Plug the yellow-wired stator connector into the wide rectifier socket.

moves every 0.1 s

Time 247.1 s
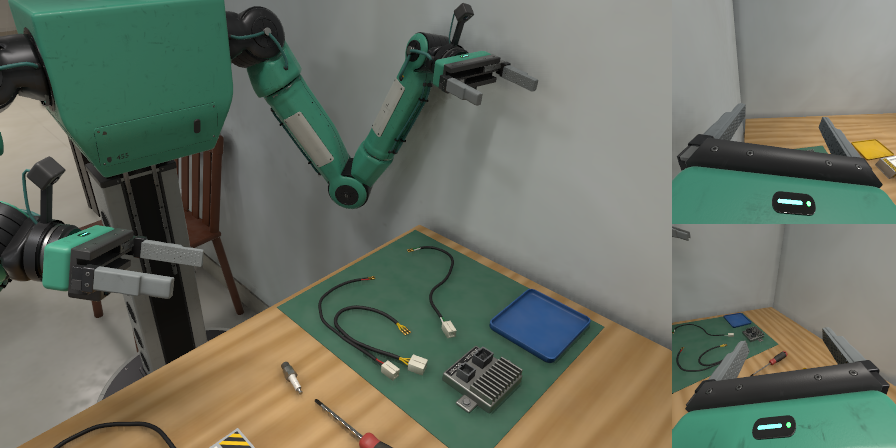C532 R456586364599514495501464407110e336638395 L567565457546508412411505454110e505643527

R499499501 L499499501
L499499500
L497497497499501499500
L494494493497503497500
L491490488496505496500e501499499
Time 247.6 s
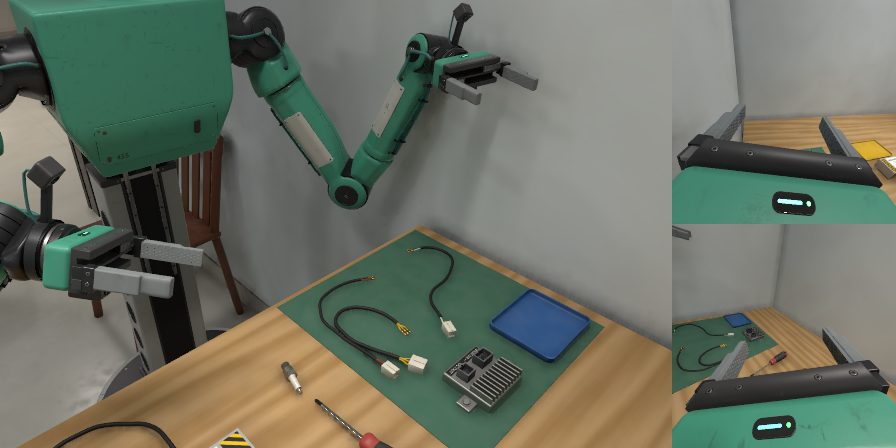C532 R456586364599514495501464407110e336638395 L566564455544506411410506456110e505643526

L487486483494507494500e502498499
L484483480492509493500e501499497
L480480477490511492500e501499495
L477477475488511491500e501499495
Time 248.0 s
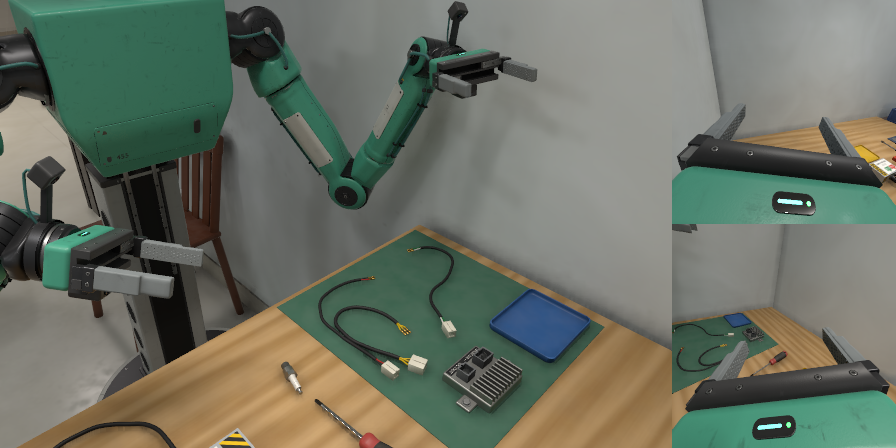C532 R456586364599514495501464407110e336638395 L559557446532492406406510467110e506642526

L475475474486511492500e501499494
L473473475484512493500e501499494
L473472478481511493500e501499494
L473471480479510495500e500499493
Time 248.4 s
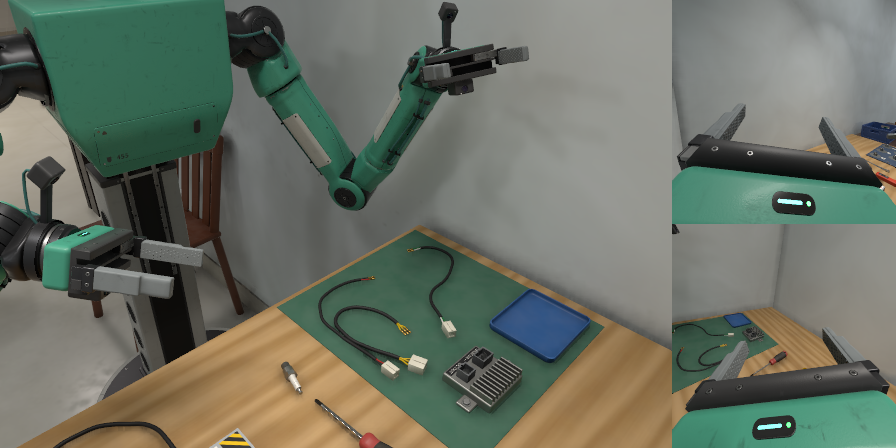C532 R456586364599514495501464407110e336638395 L548545435514466407403515480110e506642523

L476472482479509498500e501499492
L481474485478507501500e501498492
L487479486478504505500e501499492
L493484486480502509500e501499492
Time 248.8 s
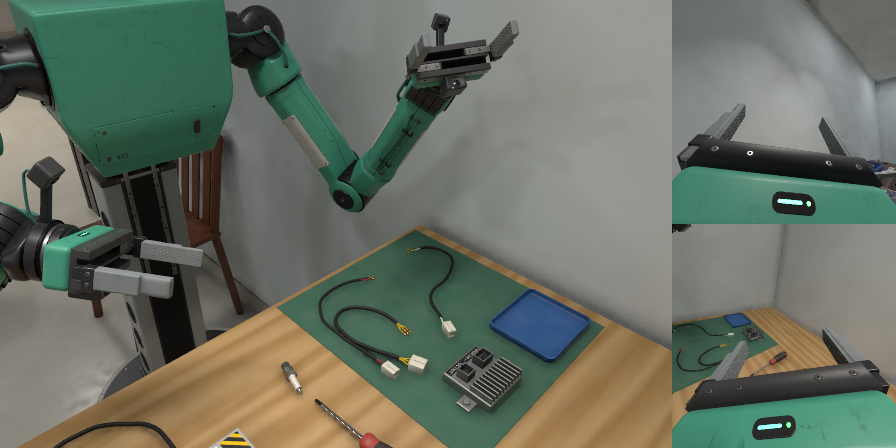C532 R456586364599514495501464407110e336638395 L540534427506438422401508486110e507641520

L500491486482500512500e501498491
L507500484485497516500e500498490
L513511480490495519500e499499489
L516521476495493521500e499499489
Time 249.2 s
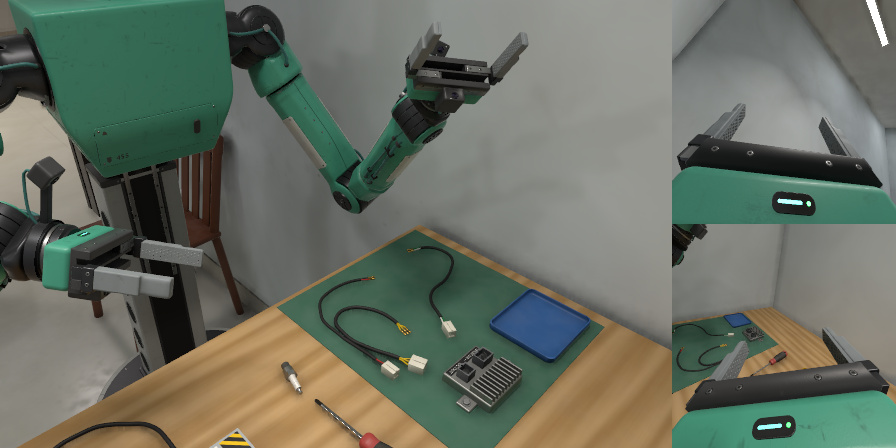C532 R456586364599514495501464407110e336638395 L543535419524426437403482484110e508640517

L518533472500491523500e500498489
L517545470505490524500e500498491
L514556468510490525500e501497492
L509565468516490524500e502497492
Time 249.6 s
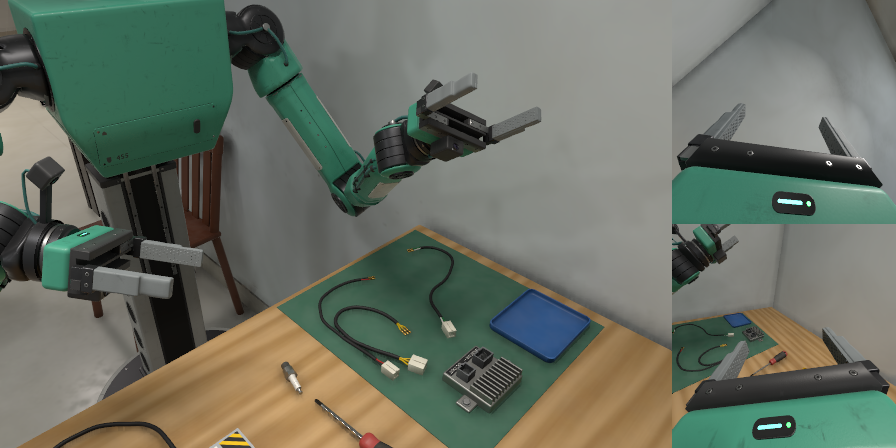C532 R456586364599514495501464407110e336638395 L551554405557444439419451469110e507639513

L502573469521491523500e502497492
L496577474524492521500e502497492
L490579479526493519500e502496493
L485580486529494517500e502496493
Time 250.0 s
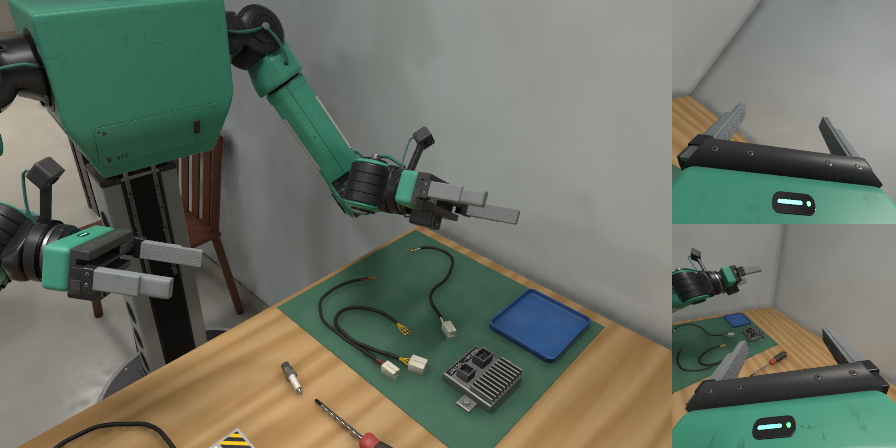C532 R456586364599514495501464407110e336638395 L549588393576488436441445441110e508638510

L480576493530496515500e502497493
L478571499529498513500e502498493
L477565504528499512500e501497493
L477558508526499510500e501497494
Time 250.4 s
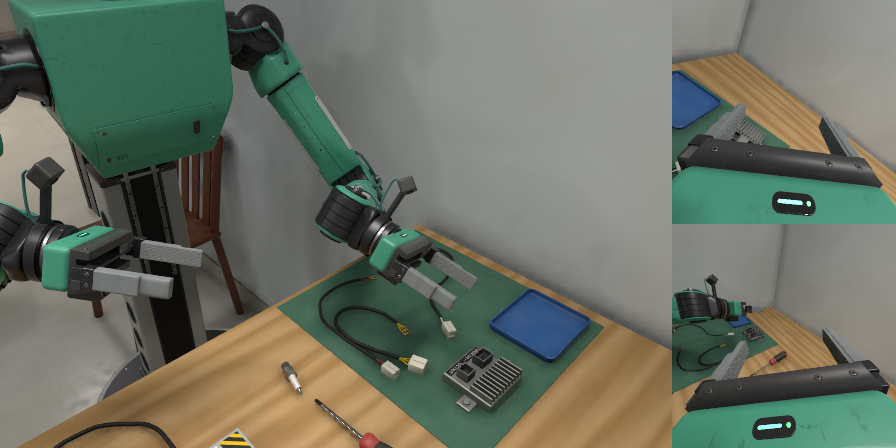C532 R456586364599514495501464407110e336638395 L540620391577530444453466418110e508638508

L476550511524500509500e500498494
L479541513522501507500e500498495
L482533513519501506500e501498495
L486526512515501505500e501499496
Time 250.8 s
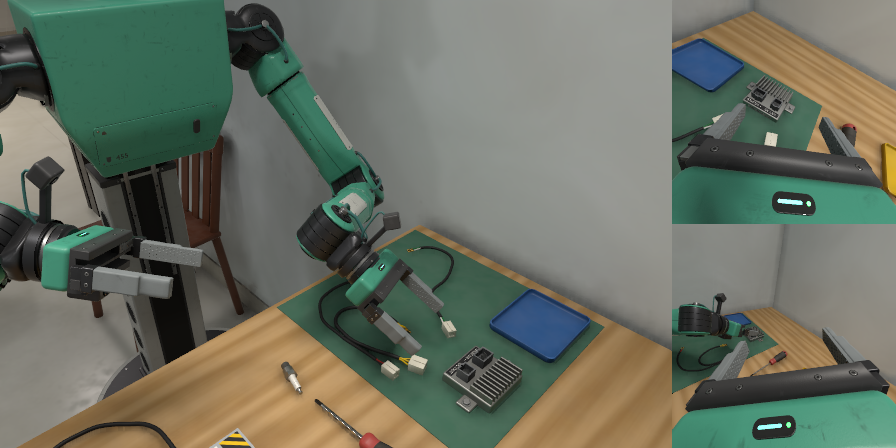C532 R456586364599514495501464407110e336638395 L531639396572555458455490411110e508637507

L489519510512501504500e500499497
L492512507508501502500e500499497
L496505504504500501500
hold
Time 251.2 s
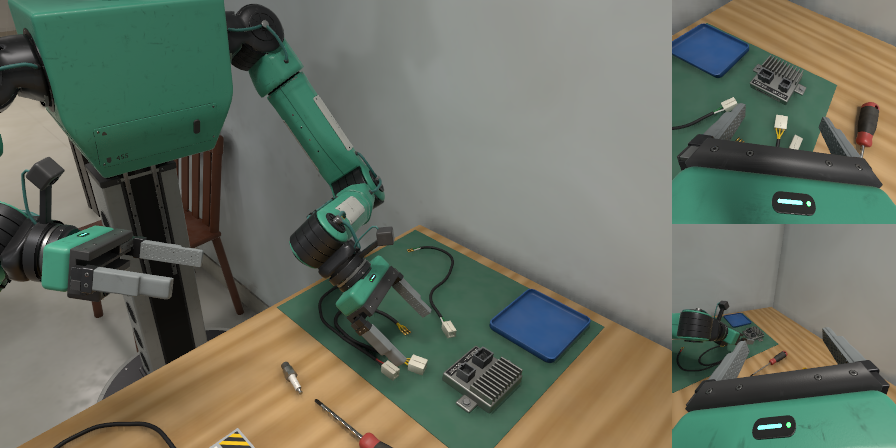C532 R456586364599514495501464407110e336638395 L527645399570562464454500411110e509637506

L500499501
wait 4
L500499502
L500498502
L500498502
hold
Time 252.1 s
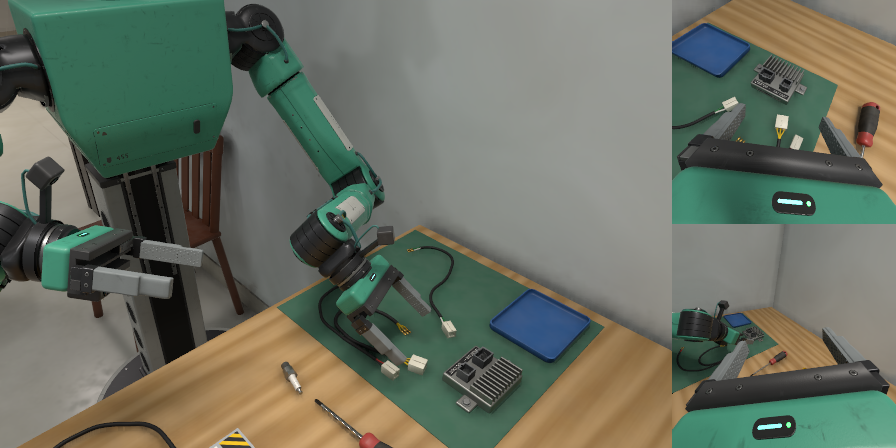C532 R456586364599514495501464407110e336638395 L527645399570562465454500411110e509637506

hold
L500505501500500501460
L500512501501500503460
L500516501502500504460
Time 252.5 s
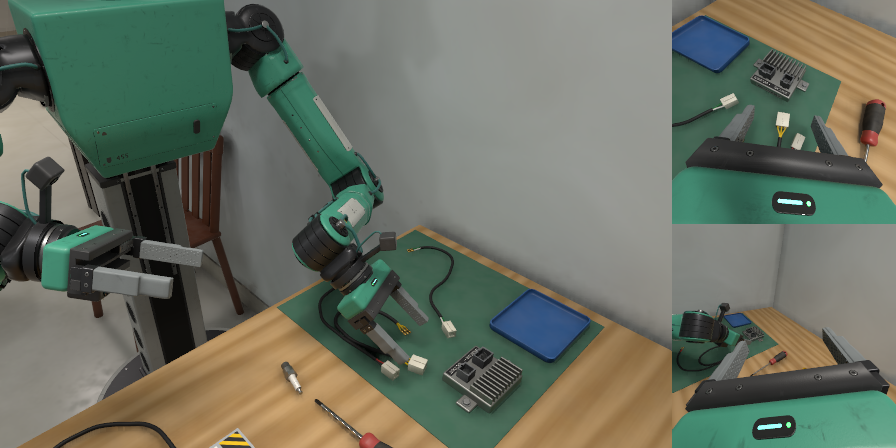C532 R456586364599514495501464407110e336638395 L528649399568565465455500411074e508637506

L500517501502500504460
L500517501501500504465
L500516501501500503500
L500513501
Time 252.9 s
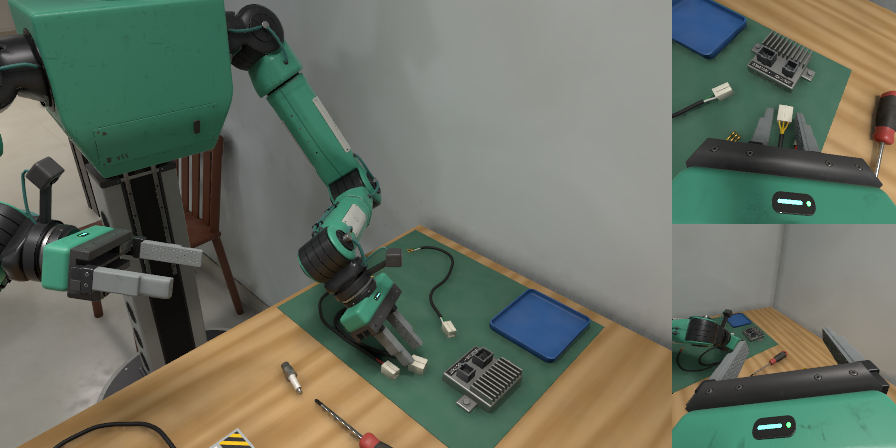C532 R456586364599514495501464407110e336638395 L528656399565569467455500411031e507638507

L500511501
L499508501500500501500
L499506501
L500504501
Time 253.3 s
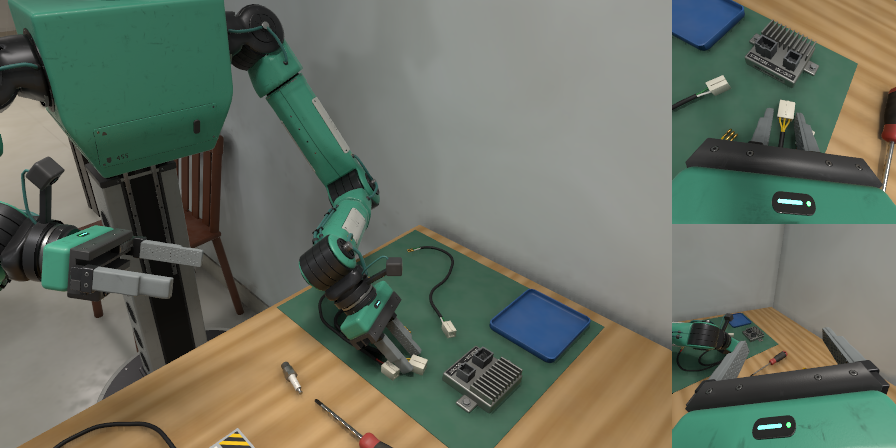C532 R456586364599514495501464407110e336638395 L528660399564570467455500411031e506639508

L500502501
hold
hold
L500500501500500500496
L499498500501500500469
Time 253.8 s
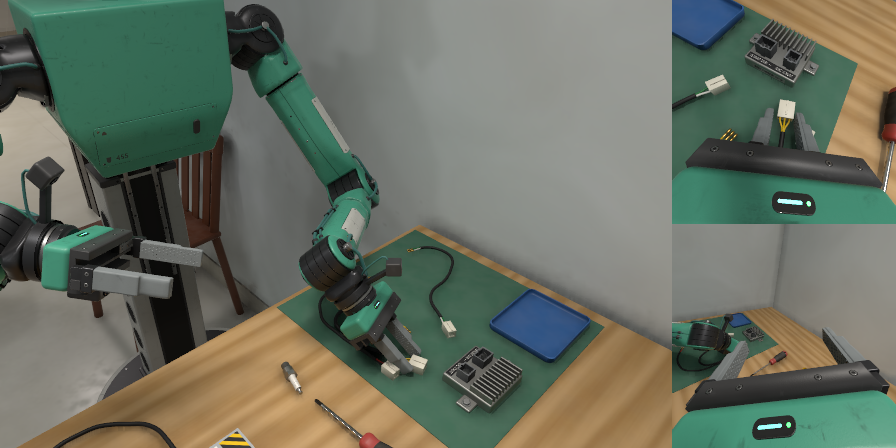C532 R456586364599514495501464407110e336638395 L528660399564569467455499411027e506639508

hold
hold
hold
L500498501
L500493501
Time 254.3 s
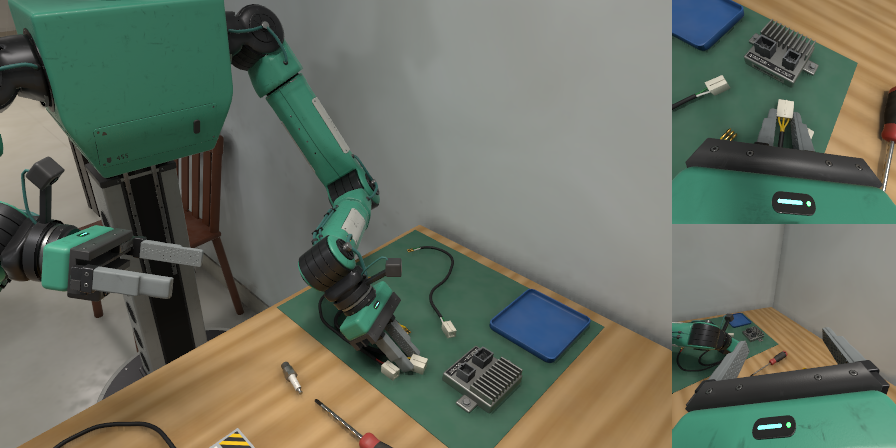C532 R456586364599514495501464407110e336638395 L527660398564570468455500411022e506639507

L500487502499499500500
L501476503498498500500
L501466504498498501500
L502459505497496502500
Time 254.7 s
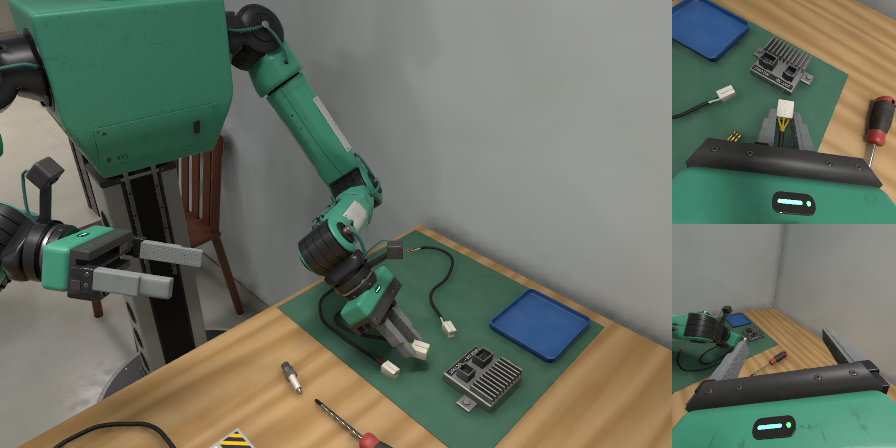C532 R456586364599514495501464407110e336638395 L528650399564569467456498410022e508637506

L503456506495494502500
L504459505494493503500e501495489
L506464503492492504500e498497488
L507468502491490504500
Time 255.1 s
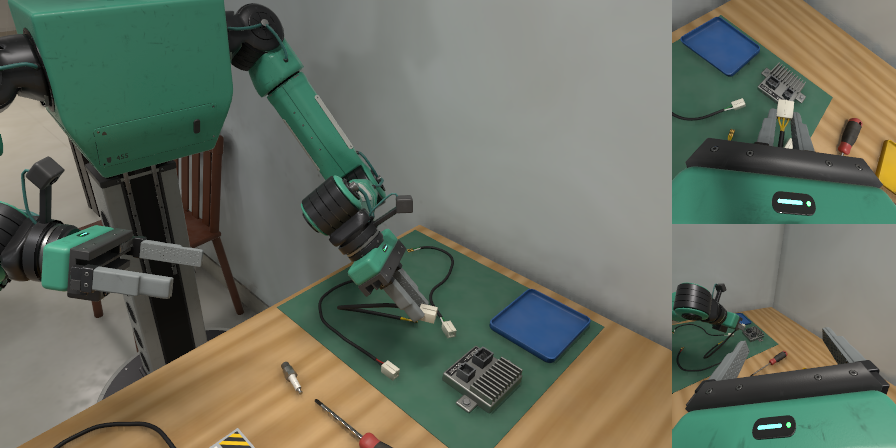C532 R456586364599514495501464407110e336638395 L530633401564569467466487407022e509635502

L508471501490489505500
L508472501490489505500
L508471501489488505500
L507472501490489505500
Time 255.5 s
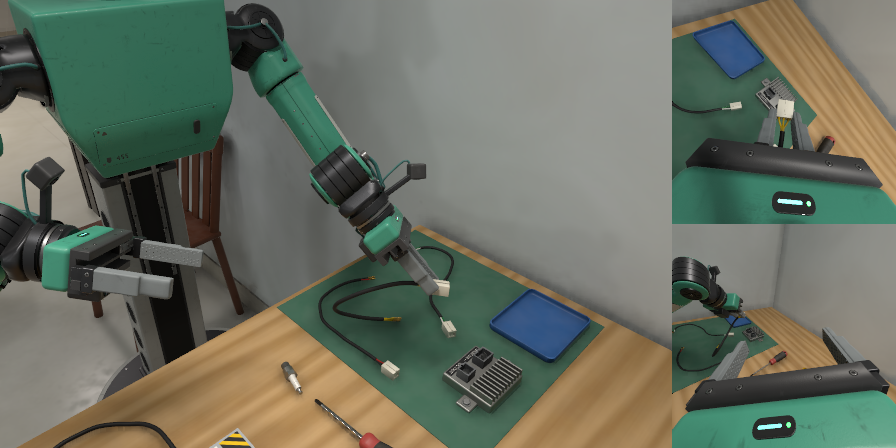C532 R456586364599514495501464407110e336638395 L533620401564569467484471406022e508634496

L507475501491490504500
L505481501493492503500
L503488501495495502500
L502494501
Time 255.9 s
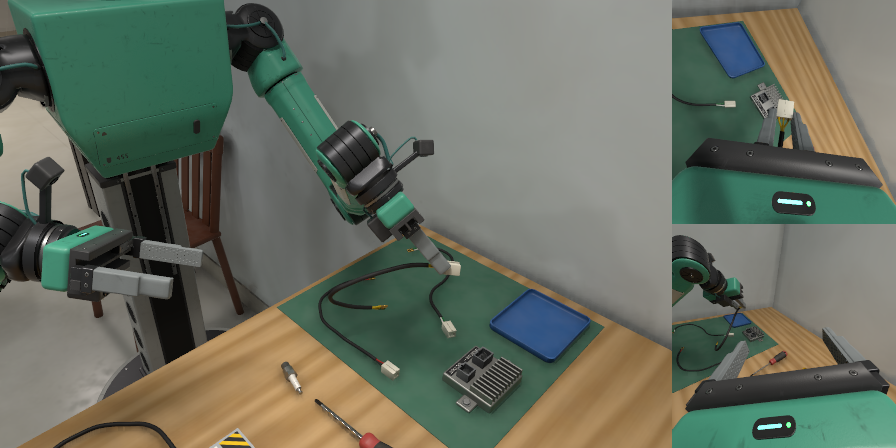C532 R456586364599514495501464407110e336638395 L536612401564569467497460408022e507632492

hold
hold
hold
hold
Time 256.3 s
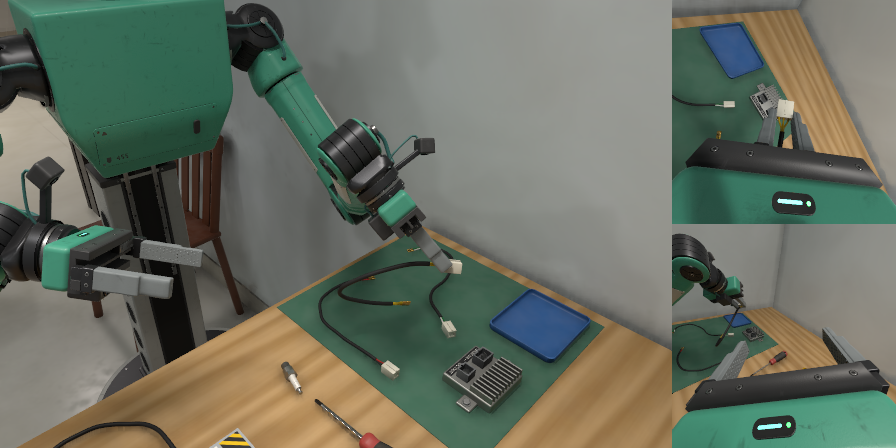C532 R456586364599514495501464407110e336638395 L536612401564569467497460409022e507632492

hold
hold
hold
hold
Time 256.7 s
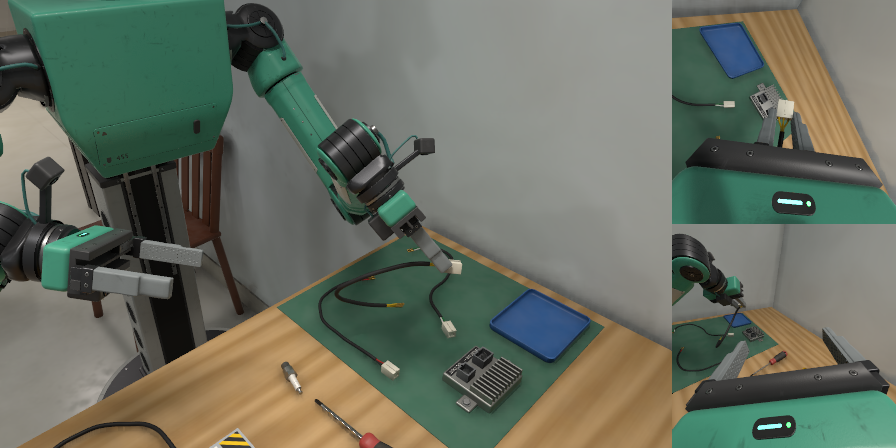C532 R456586364599514495501464407110e336638395 L536612401564569467497460409022e507632492

hold
hold
hold
hold
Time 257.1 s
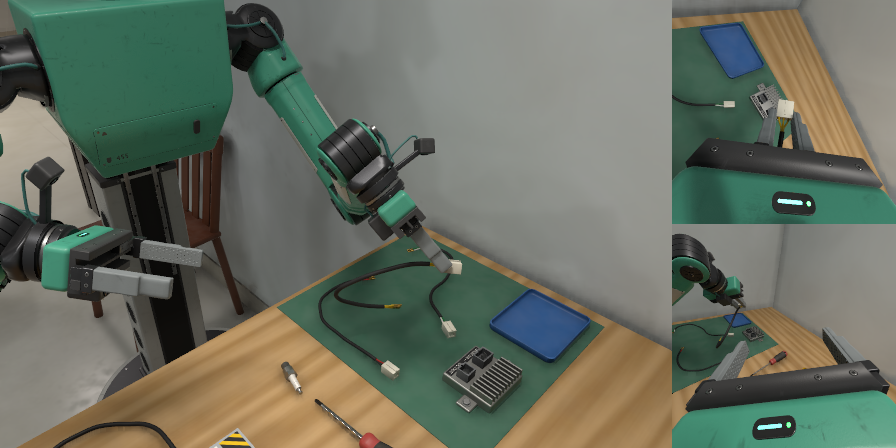C532 R456586364599514495501464407110e336638395 L536612401564569467497460409022e507632492

hold
hold
hold
L500498501498498501500
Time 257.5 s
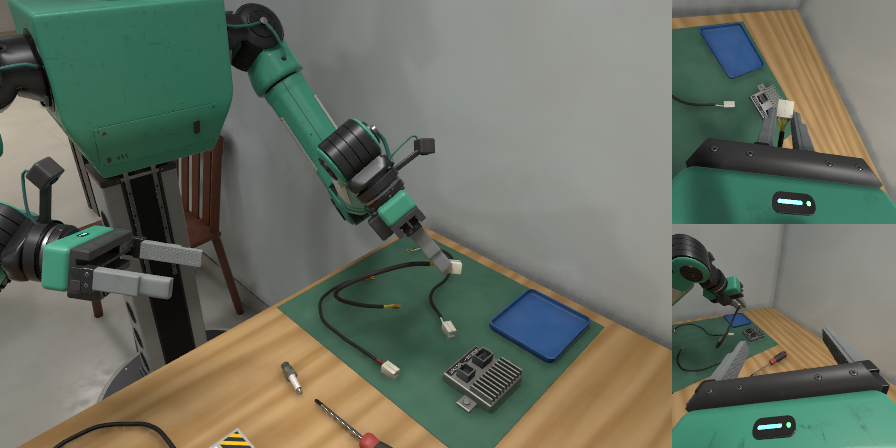C532 R456586364599514495501464407110e336638395 L536612401564569467497459409022e507632492

L500499501495496503500
L501499501492493505500
L502499501489489506500
L504500500486487508500e482509494
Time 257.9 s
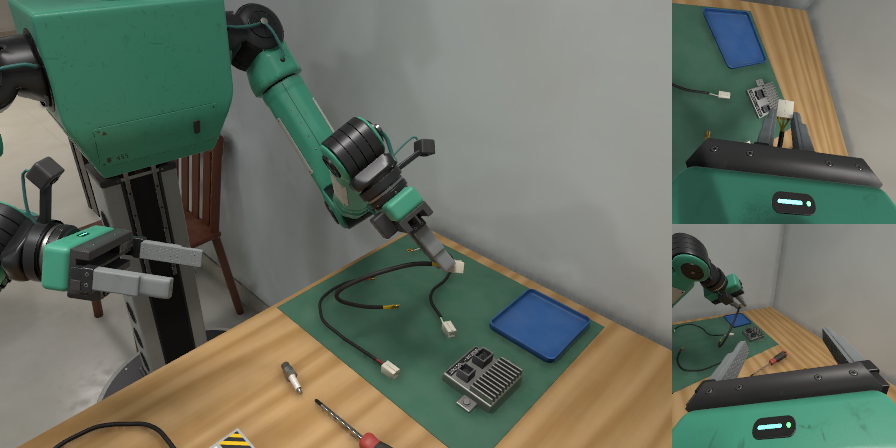C532 R456586364599514495501464407110e336638395 L537612401563570466513447416022e504634490

L506500500483485509500
L508499500483484510500
L510500500483484510500
L511502499483484510500
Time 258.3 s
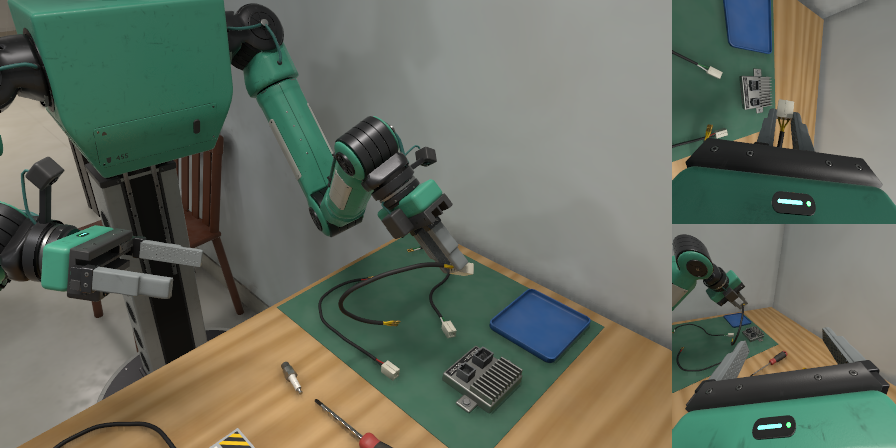C532 R456586364599514495501464407110e336638395 L541612400560570462540432438022e496637488

L512505499484484510500
L513509499484485511500
L513512499484485511500
L513514500484484511500
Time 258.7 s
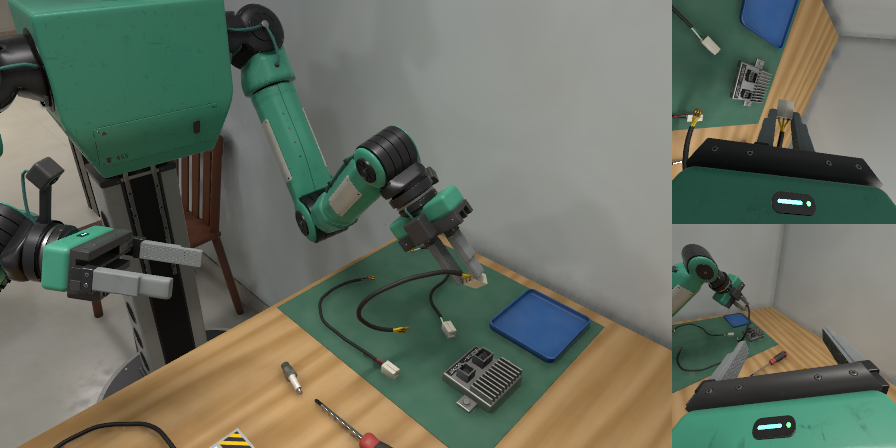C532 R456586364599514495501464407110e336638395 L547617399557571459563430467022e489640486

L512517500484484511500
L512520499484484511500
L512521499485484512500
L510523500485484512500e478503493
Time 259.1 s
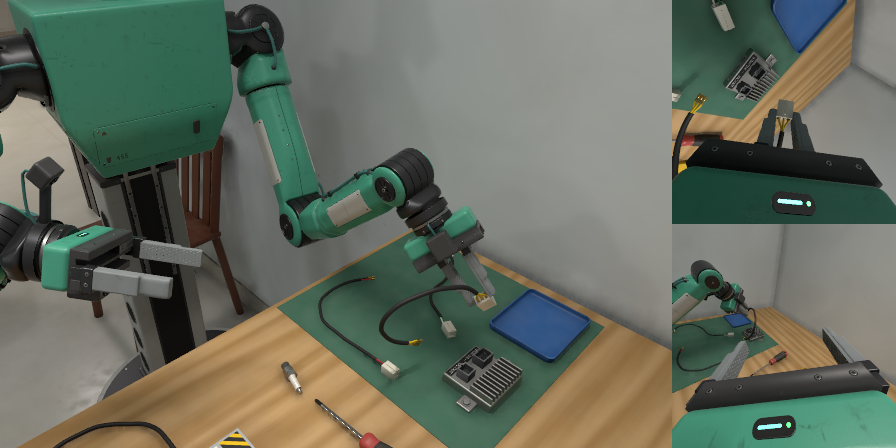C532 R456586364599514495501464407110e336638395 L552626398555571456579439501022e480642484

L509523500485484512500
L507523500485484512500
L505522500486484513500
L503520500486484513500e485501495
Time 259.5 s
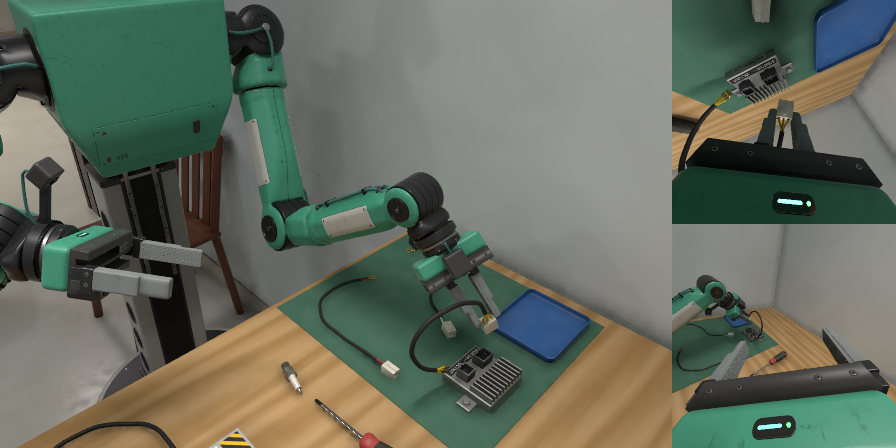C532 R456586364599514495501464407110e336638395 L555636398552572453585459533022e471643481

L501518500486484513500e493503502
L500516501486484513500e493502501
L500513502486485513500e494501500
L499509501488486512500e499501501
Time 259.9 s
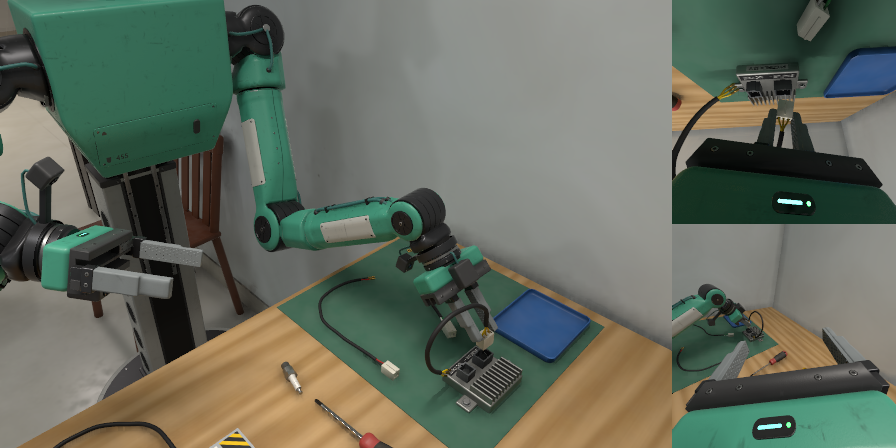C532 R456586364599514495501464407110e336638395 L555643398549572450580486558022e467644482

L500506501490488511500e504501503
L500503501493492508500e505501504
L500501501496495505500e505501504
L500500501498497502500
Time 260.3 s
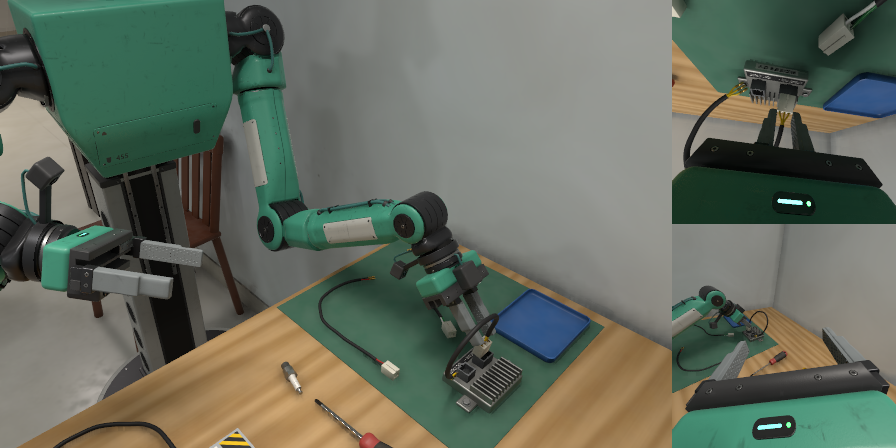C532 R456586364599514495501464407110e336638395 L555645397547572449573500568022e468645483

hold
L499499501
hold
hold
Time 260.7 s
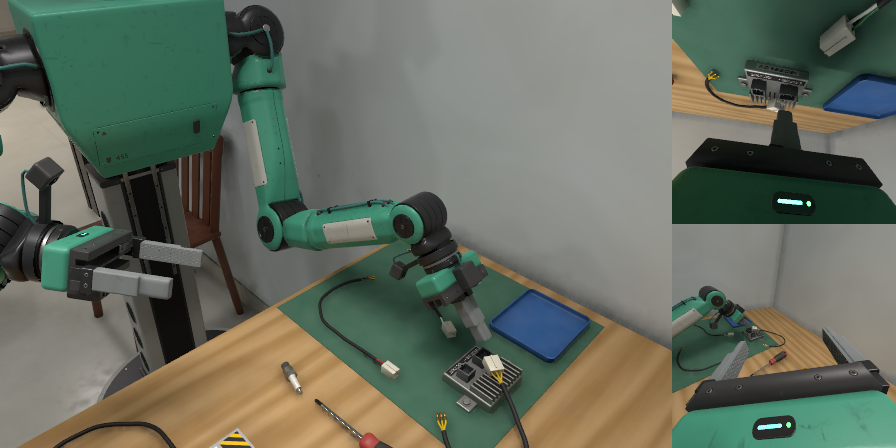C532 R456586364599514495501464407110e336638395 L555645397547572449573500568000e468645484

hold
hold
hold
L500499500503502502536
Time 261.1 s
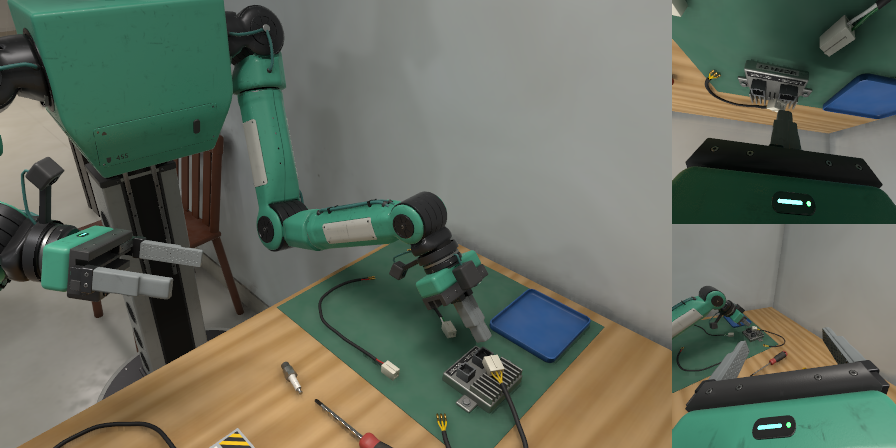C532 R456586364599514495501464407110e336638395 L555645397547572450573500568000e468645484

L501498499507505504500
L502497497512508506500
L502498496516510508500
L502498496518512509500
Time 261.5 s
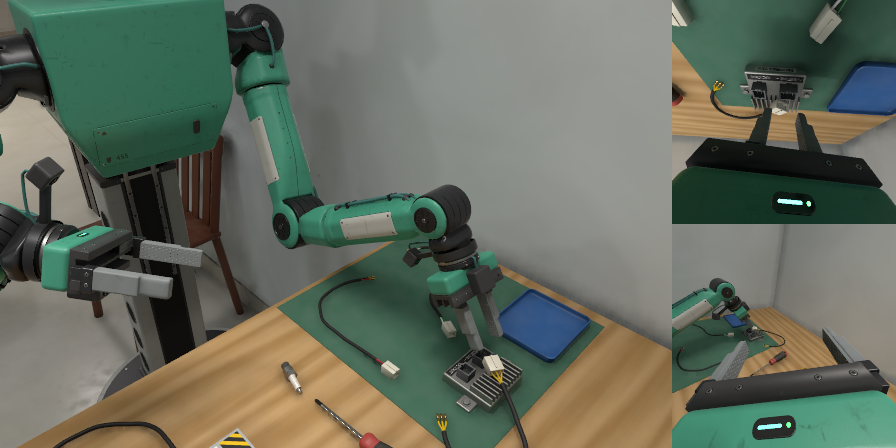C532 R456586364599514495501464407110e336638395 L556645395533585460582495557036e478640478

L501498496518512510500
L502498496519512510500
L502499496519513510500
L502499495519513509500
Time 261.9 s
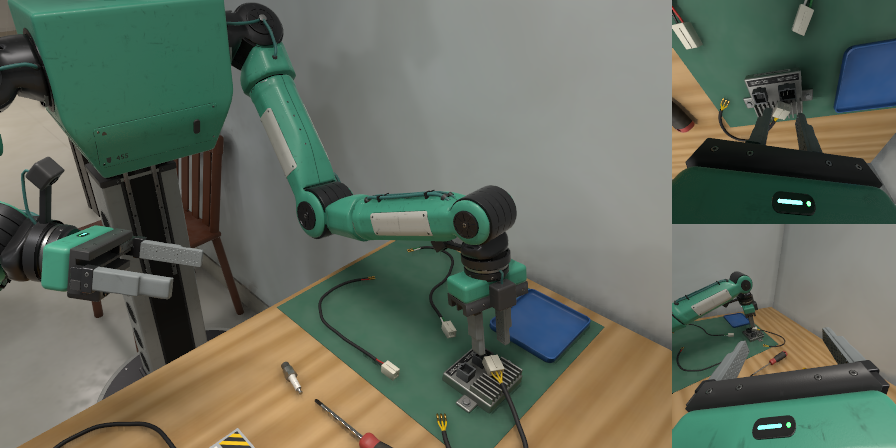C532 R456586364599514495501464407110e336638395 L557645393514597482592494538036e491627470

L501500496518512509500
L501501496518512509500
L501502496517511509500
L501504498512508507500
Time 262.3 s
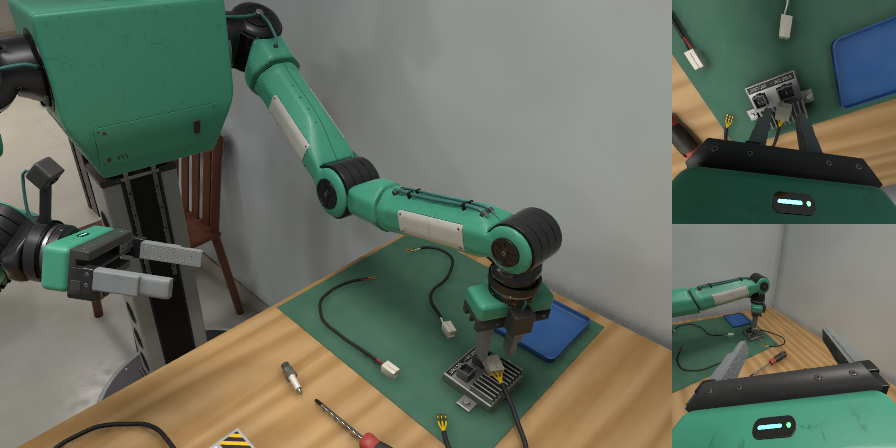C532 R456586364599514495501464407110e336638395 L557646390500600508598499521036e502610461

L500506500507505504500
L500508501
L500508501
L499508502500500500500
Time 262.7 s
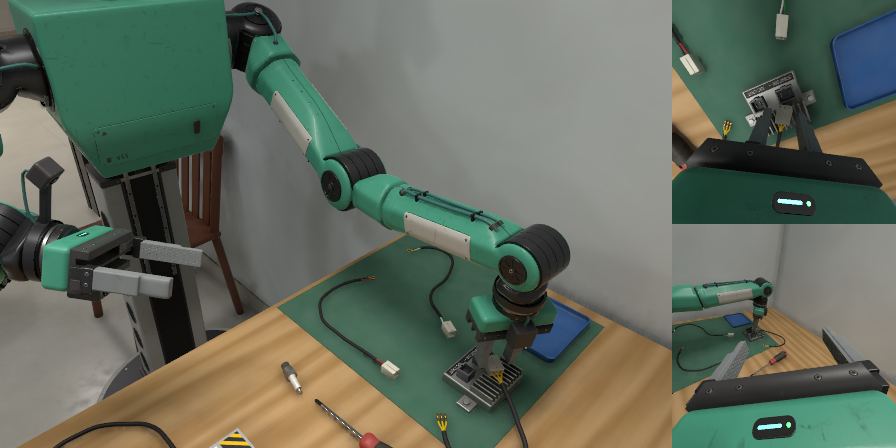C532 R456586364599514495501464407110e336638395 L558650390498599512598500518036e504604458

L499505502
hold
hold
hold
L500499501
